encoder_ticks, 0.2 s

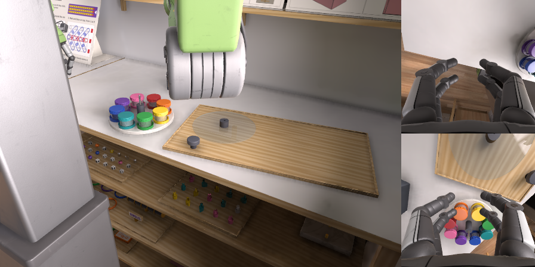R joints -37 11 48 51 126 141 -47, 476 106 903, 1 1 -100, -87 -50 -1, 47, tips 18 -32 146, 18 31 146, -18 31 147, -18 -32 146. L joints 50 -25 85 53 61 -149 115, 328 496 935, 0 0 -100, 23 -97 0, 40, tips 18 28 147, 18 -28 147, -18 -28 146, -18 28 147. Torso joints 719. Base. Camera -256 -385 1277, 74 43 -52, 51 -86 1
1623,2174,2591,2631,3479,3650,1515,47,18,-32,146,18,31,146,-18,31,147,-18,-32,146,2619,1759,3019,2655,2743,348,3351,40,18,28,147,18,-28,147,-18,-28,146,-18,28,147,719,0,0,2048

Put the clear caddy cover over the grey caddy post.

1681,2102,2645,2660,3449,3683,1481,47,18,-33,146,18,31,146,-18,32,147,-18,-33,147,2619,1759,3018,2656,2742,349,3351,40,18,29,147,18,-27,147,-18,-28,146,-18,29,147,719,0,0,2048
